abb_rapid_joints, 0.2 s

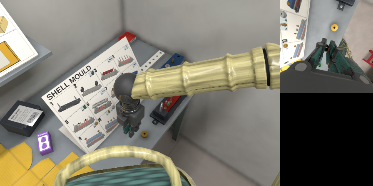R joints 142 17 69 126 -47 -64 -66, 432 99 122, 0 0 -100, -44 -90 0, 11. Torso joints 405. Camera 83 -3 778, 62 13 -78, 20 -98 0
MoveAbsJ [141.9,17.0,68.9,125.6,-47.3,-63.6,-65.5], vmax, fine, tool0;
g_MoveTo 11.2;
Set_torso [405.1];

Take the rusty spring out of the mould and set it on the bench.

MoveAbsJ [140.8,13.6,66.9,128.7,-50.0,-57.3,-61.5], vmax, fine, tool0;
g_MoveTo 8.9;
